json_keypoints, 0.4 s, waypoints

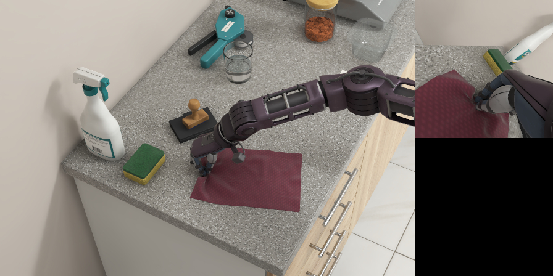R 589 -487 921, 0 0 -100, 93 -37 0, 0, tips 11 35 105, 19 43 105, 6 45 106, -8 34 51, -17 33 46. Camera 757 489 2144, -12 -66 -75, -97 24 -5
{"arm": {"points": [588.6, -487.0, 1041.2, 579.6, -483.2, 921.2, 598.2, -490.6, 921.2], "thumb": [11.2, 34.7, 105.4], "index": [19.5, 42.7, 105.4], "middle": [5.6, 45.0, 105.8], "ring": [-8.1, 33.7, 51.4], "little": [-17.5, 33.5, 46.4]}}

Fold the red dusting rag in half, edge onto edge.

{"arm": {"points": [585.1, -486.2, 1042.4, 576.4, -482.7, 922.4, 595.0, -490.1, 922.5], "thumb": [13.8, 53.4, 98.1], "index": [17.5, 35.0, 102.2], "middle": [4.6, 36.0, 101.4], "ring": [-8.1, 34.2, 48.4], "little": [-17.7, 33.8, 43.5]}}
